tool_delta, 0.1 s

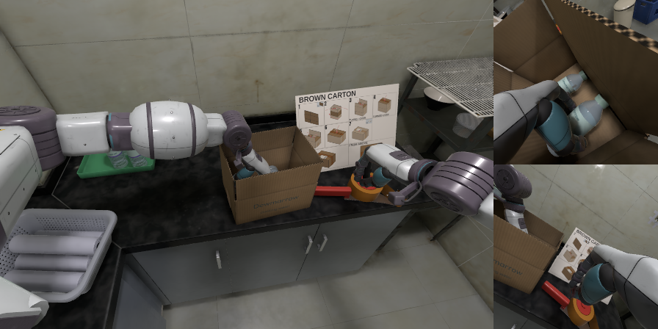R 318 495 425, -4 96 27, -16 -27 95, 0, tips 20 52 152, 31 66 154, 6 65 154. L 1 652 514, -33 94 -9, -90 -35 -25, 50, tips 22 -21 153, 30 -91 155, 6 -91 154. Base. Head 20 46. Camera 703, 0 72 70, 100 0 0

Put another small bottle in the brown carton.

R500500500t500502499i499497499 L500499502501500500485t499484498i500510498m500505499 B500500500
